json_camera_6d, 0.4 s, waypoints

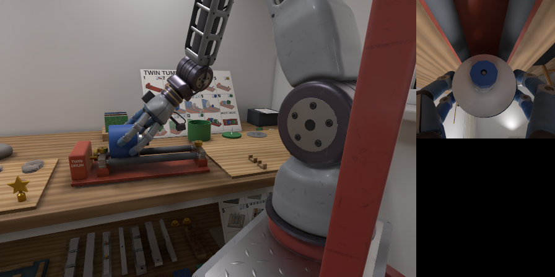R -213 4 664, -70 71 -2, 31 27 -91, 91, tips 18 -55 147, 18 52 147, -18 52 147, -18 -54 147. Base. Camera 290, 3 -96 -28
{"arm": {"position": [-0.213, 0.004, 0.664], "rotation": [0.641, 0.649, 0.410, 0.307, 0.273, -0.912], "gripper": 0.091, "thumb": [0.018, -0.055, 0.147], "index": [0.018, 0.052, 0.147], "middle": [-0.018, 0.052, 0.147], "ring": [-0.018, -0.054, 0.147]}, "base": [0.000, 0.000, 0.000]}

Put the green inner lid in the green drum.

{"arm": {"position": [-0.167, -0.042, 0.665], "rotation": [0.641, 0.649, 0.410, 0.307, 0.273, -0.912], "gripper": 0.108, "thumb": [0.018, -0.061, 0.147], "index": [0.018, 0.062, 0.147], "middle": [-0.018, 0.062, 0.147], "ring": [-0.018, -0.061, 0.147]}, "base": [0.000, 0.000, 0.000]}
